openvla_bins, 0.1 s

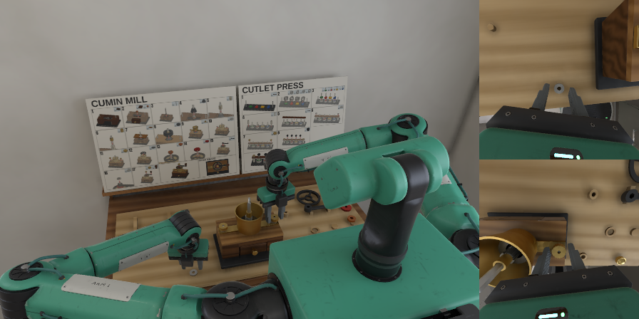R 114 187 1195, 0 83 55, 91 -23 34, 36. L -145 322 1118, 1 67 74, 100 2 -2, 40. Camera 932, 0 -84 -55

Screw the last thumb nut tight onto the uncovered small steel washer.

128 128 129 128 93 105 84 128 128 128 128 128 128 92
